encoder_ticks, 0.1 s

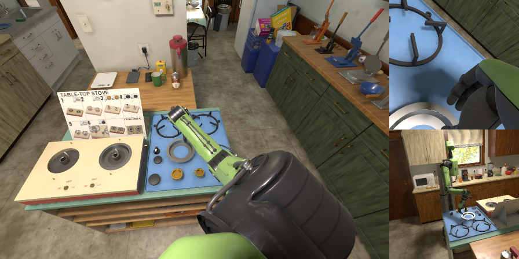R joints 21 23 75 -106 110, 481 -395 940, 13 21 -97, -49 -84 -25, 31, tips 15 24 124, 23 70 125, 7 70 125, -10 40 66. Torso joints 881. Base. Head -45 50. Camera 105 -55 1632, 46 -45 -77, -71 -71 0
2292,2309,2903,840,3298,31,15,24,124,23,70,125,7,70,125,-10,40,66,881,0,0,2048,1538,2616

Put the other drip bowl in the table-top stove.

2278,2322,2890,872,3266,31,15,25,124,23,70,125,7,70,125,-10,41,65,881,0,0,2048,1538,2616
